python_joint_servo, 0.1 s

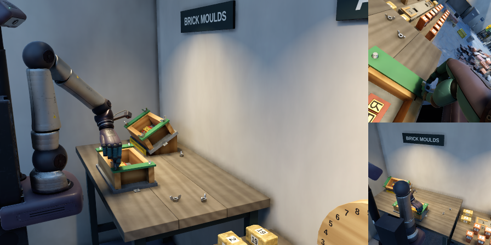R joints -29 0 4 128 -31 78 137, 304 37 120, 0 -1 -100, -1 -100 1, 8, tips 15 30 124, 15 62 126, 7 44 66, -10 42 59, -22 40 54. Torso joints 614. Base. Camera -68 -1269 575, 45 87 -22, 89 -46 -2
arm.servo_j([-0.505, -0.005, 0.077, 2.230, -0.542, 1.357, 2.400])
arm.gripper.move(0.008)
arm.move_thumb(0.015, 0.030, 0.124)
arm.move_index(0.015, 0.062, 0.126)
arm.move_middle(0.007, 0.044, 0.066)
arm.move_ring(-0.010, 0.042, 0.059)
arm.move_little(-0.022, 0.040, 0.054)
torso.move(0.614)
base.move(0.000, 0.000, 0.000)

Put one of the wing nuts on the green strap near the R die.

arm.servo_j([-0.505, 0.003, 0.078, 2.236, -0.544, 1.344, 2.408])
arm.gripper.move(0.000)
arm.move_thumb(0.015, 0.035, 0.123)
arm.move_index(0.016, 0.057, 0.124)
